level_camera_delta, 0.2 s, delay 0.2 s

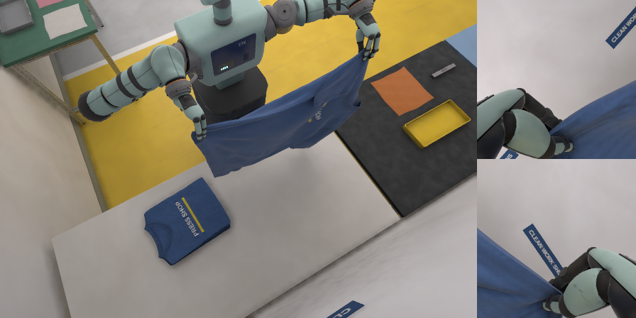R -113 598 301, 11 87 -48, 49 -47 -74, 0, tips 10 31 105, 18 39 104, 3 39 105. L 363 599 557, 19 88 -43, -35 47 81, 0, tips 13 -29 105, 18 -41 105, 4 -40 106. Base. Camera 2051, -2 93 36, 100 3 0

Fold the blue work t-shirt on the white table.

R500500500t507533483i496480488m502489494 L500500500t504465482i497521488m502512492 B500500500
